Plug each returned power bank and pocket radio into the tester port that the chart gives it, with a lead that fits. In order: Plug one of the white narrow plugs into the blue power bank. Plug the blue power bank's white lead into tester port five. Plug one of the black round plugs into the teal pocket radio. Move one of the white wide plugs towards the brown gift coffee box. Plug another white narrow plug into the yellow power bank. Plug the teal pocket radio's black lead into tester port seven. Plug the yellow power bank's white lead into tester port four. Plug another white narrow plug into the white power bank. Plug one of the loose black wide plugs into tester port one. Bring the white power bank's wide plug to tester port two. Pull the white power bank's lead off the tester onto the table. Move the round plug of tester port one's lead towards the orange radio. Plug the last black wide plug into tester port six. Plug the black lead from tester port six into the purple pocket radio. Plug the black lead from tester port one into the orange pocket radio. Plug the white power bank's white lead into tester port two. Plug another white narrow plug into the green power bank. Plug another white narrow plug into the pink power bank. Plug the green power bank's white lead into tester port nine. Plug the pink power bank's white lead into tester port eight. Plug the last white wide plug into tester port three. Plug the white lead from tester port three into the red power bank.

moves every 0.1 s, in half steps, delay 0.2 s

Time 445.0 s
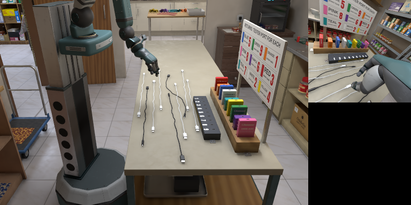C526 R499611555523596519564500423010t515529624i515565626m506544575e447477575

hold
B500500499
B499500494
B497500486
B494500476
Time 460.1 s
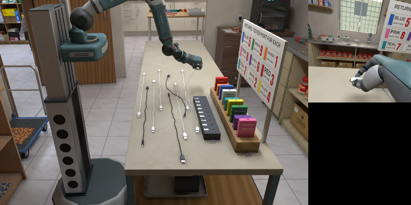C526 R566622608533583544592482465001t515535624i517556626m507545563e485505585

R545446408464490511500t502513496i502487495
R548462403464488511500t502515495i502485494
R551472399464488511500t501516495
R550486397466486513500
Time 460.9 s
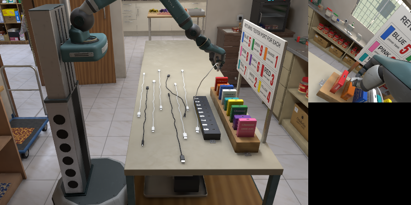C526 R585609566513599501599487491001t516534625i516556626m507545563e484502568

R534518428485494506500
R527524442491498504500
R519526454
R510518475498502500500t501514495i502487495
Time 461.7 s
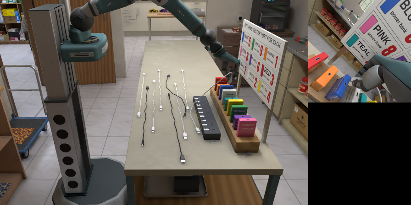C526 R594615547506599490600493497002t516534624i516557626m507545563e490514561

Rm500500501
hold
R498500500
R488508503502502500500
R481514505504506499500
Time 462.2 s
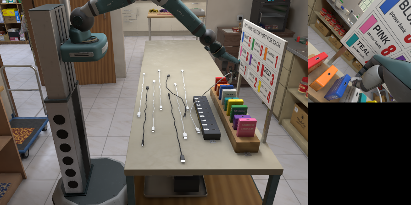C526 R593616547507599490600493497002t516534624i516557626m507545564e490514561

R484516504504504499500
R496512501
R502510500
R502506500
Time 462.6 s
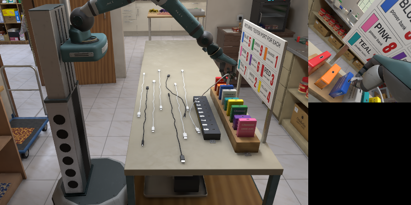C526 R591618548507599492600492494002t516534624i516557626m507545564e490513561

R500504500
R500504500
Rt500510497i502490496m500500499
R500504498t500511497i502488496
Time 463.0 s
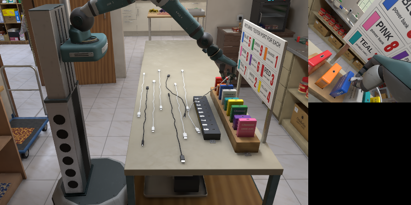C526 R591619548507599492600492494002t516534624i516557626m507545564e490514561

Rt501513496i502487495
Rt501515495i502485494
Rt502516494i503484493
Rt502515495i503485494
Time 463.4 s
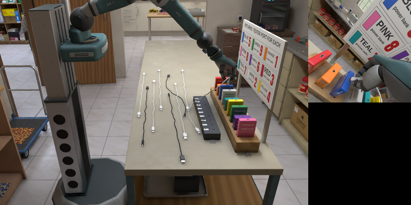C526 R591619547507599491600492494001t515534624i516557626m507545563e490514561

Rt501512496i502488496
Rt501510497i501490497
R499500504t501509498i501491497
R500500508502502500500t501507498i501491497
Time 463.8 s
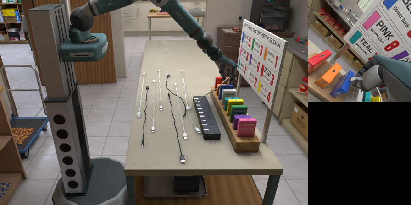C526 R591619547507599491600492494001t515535624i516557626m507545563e490514561

R500500510i501492497
R500500510502502500500t501507498i501493498
R500500510502502500500t501507498m500500501
R500500510502502501500t501506498i501494498
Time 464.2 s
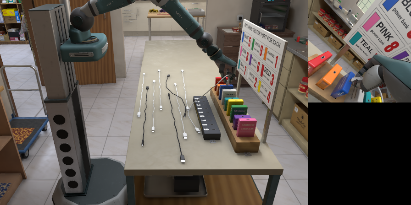C526 R591619549508599493599492493002t515534624i516557625m507545563e490514561

Ri501493498m500500502
Rt501505499i501494498
Rt501504499m500499503
Ri501495498
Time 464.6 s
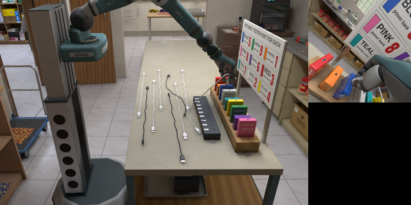C526 R591619550507600494599492492002t515534624i516557626m507545564e490514562

Rt501505499m500499503
Ri501495499
hold
hold
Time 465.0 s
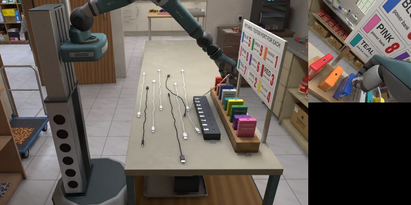C526 R591619550507600494599492492001t515534624i516557625m507544567e490514562

Rt501506498i501492497
R500502500502502500500t502514495i503484494
R498502499505506497500t503524491i504476489m500501500
R497504497507510496500t504531486i505469484m500501498
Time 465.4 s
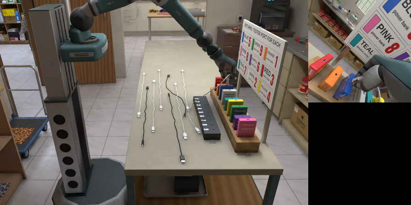C526 R591619550507600494599492492001t515534624i516557626m507544567e490514562

R497504497508510498500m500500497
R500508498m500500497
R500510498504506499500i505470484
R498510499504506499500m500501499
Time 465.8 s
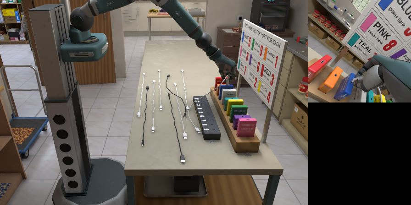C526 R591619550509600498599491485000t513536624i517556626m507544565e490513561

hold
R500510500
R500510500500500502500
hold
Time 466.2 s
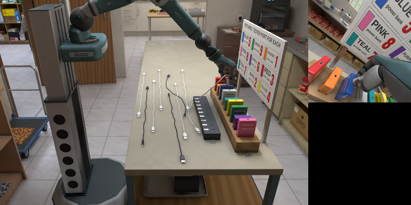C526 R591619550510599500598490483000t511536624i516556625m507545563e490514561

hold
hold
R498512500508508500500t508532485i507468482
R498516500514516499500t508533484i507466481
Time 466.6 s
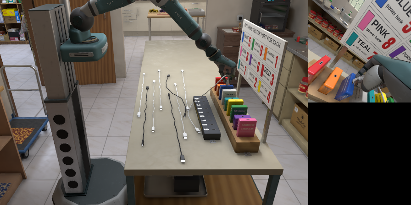C526 R591619550510600500598490483000t511536624i516556625m507545563e490514561

R498518499512514497500t508534484
R498520499506508499500
R498520500
hold
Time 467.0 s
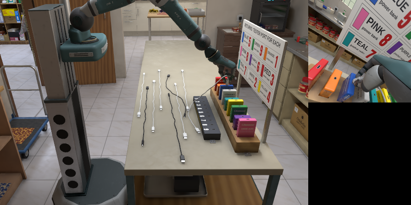C526 R591620549513599507596490473000t511536624i516556625m507545563e490514561

hold
hold
hold
hold
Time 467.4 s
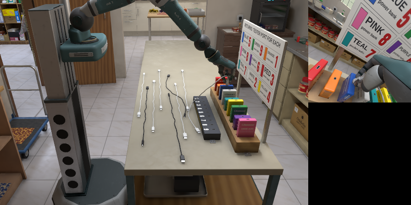C526 R590620549513599507596489473000t511536623i516556625m507545563e490514561

R499522504505504503500
R499524504507506504500
hold
hold
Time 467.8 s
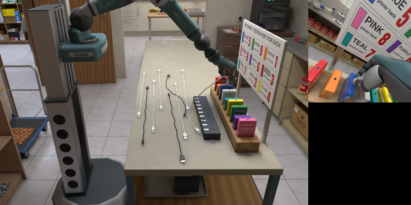C526 R590620550512599509595491470000t511537623i516556625m507545563e490514561

R500514502500500502500
R498512500
hold
hold
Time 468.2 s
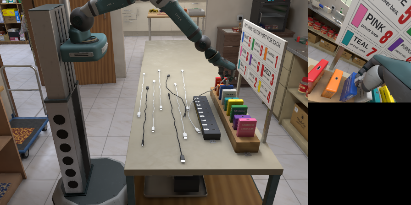C526 R590621550511599509595492470000t508537623i517555625m507545563e490515561

R499514504
R501516504
R501516504
hold
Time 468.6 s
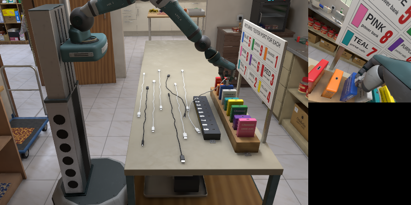C526 R591621550512599509595492470000t507537623i517555625m507545563e490515561

hold
hold
R499510502
R499504502t510523491i504476488m500500502
Rt509504499i501496497m500499507
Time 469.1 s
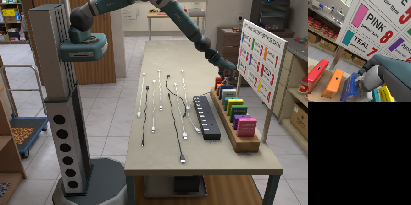C526 R591622550511599509595492470000t507537623i517555625m507545563e490515561

Rt508491501i498510500
Rt508489501i498512500m499500507
R501500504t506489501i498511500m499501506
R502488508t501495501i499505500m499500505
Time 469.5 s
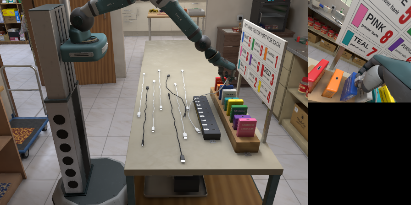C526 R590622550511599509595492470005t513533624i516561625m507544568e490515561

R499474513500498500500i500501500m500500506
R491458513t499501500i500499500m500500506
R480446509m500499504
R470446505m500499500
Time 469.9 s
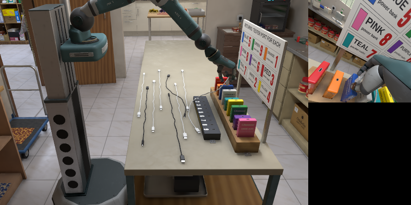C526 R590618552511599510595492471016t516525625i515568625m506544575e488510562

R472452503m500500498
R484472500m500500498
Rm500500498
R500500500m500500499
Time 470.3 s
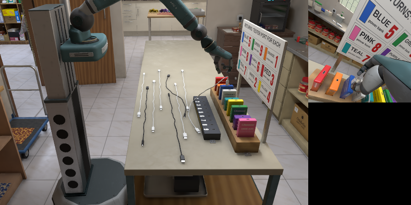C526 R585607553512599510595492471014t515526624i515568625m506544576e483501563

hold
hold
Rt515506500i500508501m500499504
Rt538523492i500535497m498509530
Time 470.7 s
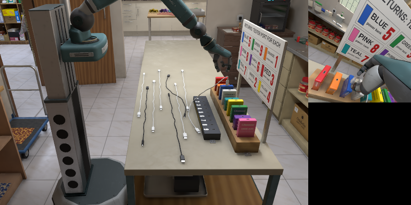C526 R584607553511599510595492471014t515526624i515567625m506544574e483501563

Rt548542477i503560485m497552550
Rt535555462i509558477m497595530
Rt502557457i509536478m500592498
Ri508517485
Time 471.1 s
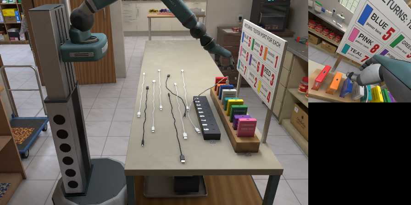C526 R584607553511599510595492471023t562556611i517616618m503573621e483501563

Rt490516487i504504496m502521485
Rt495502500i502497504m501499501
Rt496492510i502488511m500450520
Rt489485516i502477517m501402499
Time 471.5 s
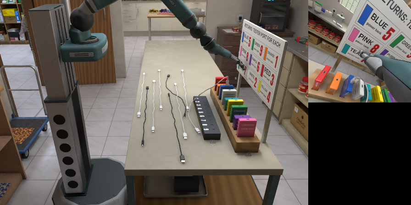C526 R584607553511599510595492471027t559602575i526640601m504649607e483501563

Rt481480515i503479514m501407456
Rt480485509i501484509m500447442
Rt488491504i500490504
Rt494497500m500499488
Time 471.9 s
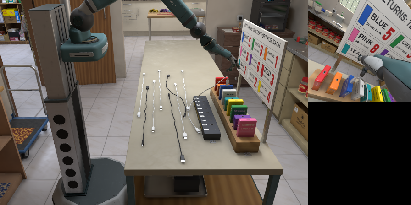C526 R584607553511599510595492471000t542585593i529617619m505544590e483501563

Rt499497501m500500494
R496500501t499498500m500501495
R474496502500500502500
R448492505499498502500
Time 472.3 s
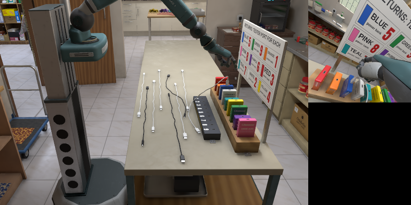C526 R584607553511599510595492471000t533579594i529609621m505540566e483501563

R421492507497496503500
R405494507497496503500
R397496509497496505500
R393498510495496505500
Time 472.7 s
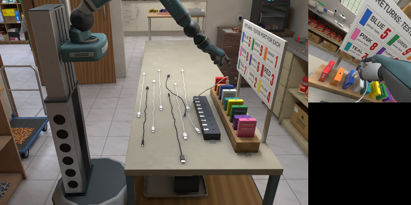C526 R571605554510599508596493473000t533578594i529609621m505540564e475491563

R393500508495496505500
R393500508496496507500
R393502510496496507500
R393504510495496505500
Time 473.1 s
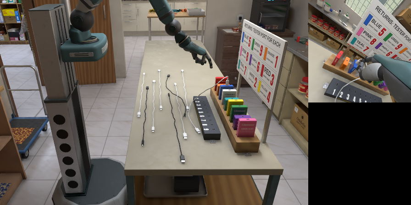C526 R548605556507600505597495476000t533578594i529609621m505540564e465481565

R395506510497496505500
R395506510497496505500
R399510509498496507500
R407514507498496507500
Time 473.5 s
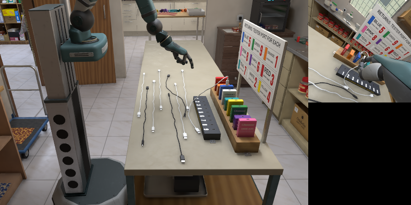C526 R525605558504600503598497479000t533578594i529609621m505540564e455474566

R436528501497498505500
R467538498
R489530497499500502500
hold
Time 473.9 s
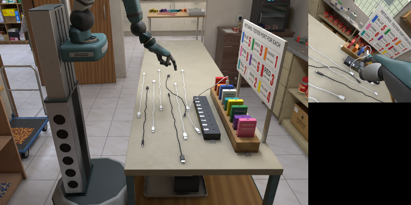C526 R508610559501600501598499481000t533578594i529609621m505540564e455474565

hold
hold
hold
B499500503
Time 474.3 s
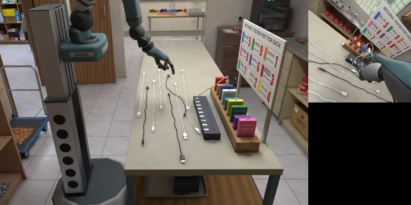C526 R507612559500600500598500481000t533578594i529609621m505540564e456475565

B498500510
B496500518
B495500525
B493500531
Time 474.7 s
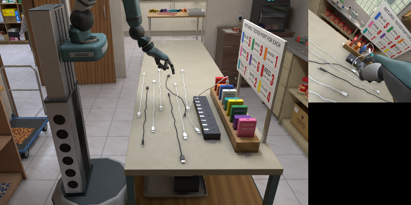C526 R507613561500600500599500483000t533578594i529609621m505540564e456475566

B492500538
R499500502500498500500 B490500544
B489499550
R498500500500500500500 B487499556
